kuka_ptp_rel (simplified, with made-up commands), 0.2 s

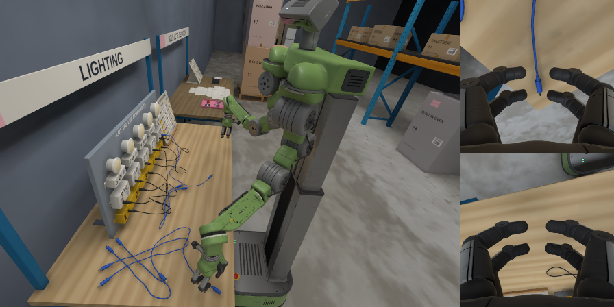R joints 57 -33 71 66 133 130 -3, 271 -484 919, 0 0 -100, 18 98 0, 22, tips 18 -19 131, 18 19 131, -18 19 131, -18 -20 131. L joints 46 -36 77 43 32 -102 34, 314 442 828, 0 0 -100, -65 -76 0, 29, tips 18 23 131, 18 -22 130, -18 -22 131, -18 22 131. Torso joints 799. Base. Camera 321 857 1636, -6 -84 -54, -100 1 10

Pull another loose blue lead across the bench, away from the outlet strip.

R: GRIP(22.3)
L: PTP_REL {A1 -3.18, A2 0.12, A3 0.37, A4 1.04, A5 0.93, A6 -2.13, A7 -9.50}
L: GRIP(30.5)
